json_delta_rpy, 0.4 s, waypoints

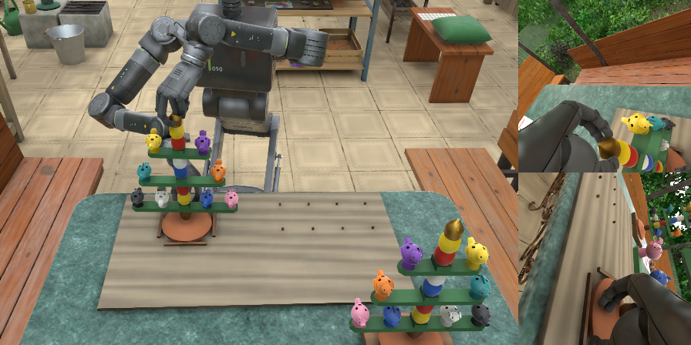R 509 -62 46, 49 -15 -86, 33 94 2, 40, tips 14 19 124, 23 74 125, 6 74 125, -10 40 66, -21 39 60. L 581 -33 384, -1 1 -100, -84 54 1, 24, tips 16 -28 124, 24 -67 125, 6 -66 125, -9 -41 57, -21 -40 52. Base. Camera 1520 297 999, -77 -10 -63, -14 99 2

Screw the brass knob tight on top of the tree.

{"right": {"position": {"x": 2.2, "y": -2.6, "z": -8.5}, "rotation": {"roll": -0.8, "pitch": 0.9, "yaw": -0.4}, "grip": 0.48, "index": {"index_x": 0.1, "index_y": -0.3, "index_z": 0.1}, "middle": {"middle_x": 0.7, "middle_y": 12.4, "middle_z": 3.6}, "ring": {"ring_x": -0.4, "ring_y": 0.1, "ring_z": -0.5}, "little": {"little_x": 0.0, "little_y": 0.1, "little_z": -0.5}}, "left": {"position": {"x": 1.5, "y": -0.3, "z": -0.8}, "rotation": {"roll": 0.0, "pitch": 0.0, "yaw": -43.2}, "grip": 0.09, "thumb": {"thumb_x": 1.4, "thumb_y": -19.8, "thumb_z": -6.5}, "index": {"index_x": -1.2, "index_y": 9.2, "index_z": -2.7}, "middle": {"middle_x": -0.1, "middle_y": 9.1, "middle_z": -3.2}, "ring": {"ring_x": -0.6, "ring_y": -1.6, "ring_z": -1.5}, "little": {"little_x": 0.0, "little_y": -0.9, "little_z": -1.7}}}
